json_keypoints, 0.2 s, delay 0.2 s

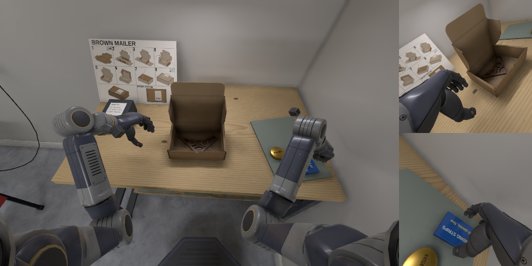R 443 -416 901, 0 0 -100, 17 -99 0, 82, tips 15 0 124, 24 97 126, 6 98 125, -10 40 66, -21 39 60. L 480 199 976, 0 -23 -97, -90 43 -10, 53, tips 15 -13 125, 21 -81 126, 4 -81 125, -12 -81 122, -28 -84 109. Base. Head 0 52. Camera 109 0 1473, 61 0 -79, 0 -100 0
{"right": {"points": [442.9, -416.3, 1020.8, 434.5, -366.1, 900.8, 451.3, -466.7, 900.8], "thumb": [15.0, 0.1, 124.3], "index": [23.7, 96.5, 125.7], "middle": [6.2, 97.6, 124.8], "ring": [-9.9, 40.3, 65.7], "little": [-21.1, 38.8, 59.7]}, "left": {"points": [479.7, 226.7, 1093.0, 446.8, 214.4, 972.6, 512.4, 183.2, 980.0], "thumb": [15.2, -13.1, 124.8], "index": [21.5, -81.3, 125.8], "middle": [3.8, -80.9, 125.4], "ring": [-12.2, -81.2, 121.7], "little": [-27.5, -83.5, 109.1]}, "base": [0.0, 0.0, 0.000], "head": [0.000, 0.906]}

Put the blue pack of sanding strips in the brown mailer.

{"right": {"points": [442.6, -416.4, 994.7, 437.0, -381.7, 874.7, 448.6, -451.2, 874.8], "thumb": [14.8, 11.4, 124.3], "index": [23.7, 81.9, 125.6], "middle": [6.2, 81.3, 125.0], "ring": [-9.9, 40.5, 65.7], "little": [-20.9, 38.7, 59.7]}, "left": {"points": [479.4, 227.3, 1093.2, 446.3, 214.9, 972.8, 512.1, 183.7, 980.2], "thumb": [15.2, -13.0, 124.8], "index": [21.5, -81.1, 125.8], "middle": [3.9, -80.7, 125.7], "ring": [-12.2, -81.6, 121.7]}, "base": [0.2, 0.0, 0.000]}
